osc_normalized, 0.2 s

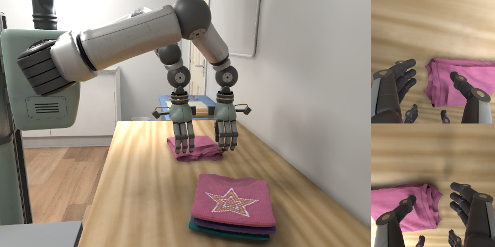R 600 -119 63, -1 0 -100, -14 -99 1, 71, tips 0 -45 145, 23 44 147, 0 43 147, -23 43 147. L 454 -97 63, 6 -2 -100, 14 99 -1, 71, tips 0 45 145, 23 -43 146, 0 -43 146, -23 -43 147. Base. Camera 130 -982 398, 34 90 -27, 94 -35 3

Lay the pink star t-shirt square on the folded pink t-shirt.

[0.001, 0.028, -0.002, 0.007, 0.002, 0.000, -0.18, 0.000, 0.000, 0.000, 0.000, 0.000, 0.000, 0.000, 0.000, 0.000, 0.000, 0.000, 0.000, 0.004, 0.028, -0.003, 0.007, 0.002, -0.001, -0.17, 0.000, 0.000, 0.000, 0.000, 0.000, 0.000, 0.000, 0.000, 0.000, 0.000, 0.000, 0.000, 0.000, 0.000, 0.000]
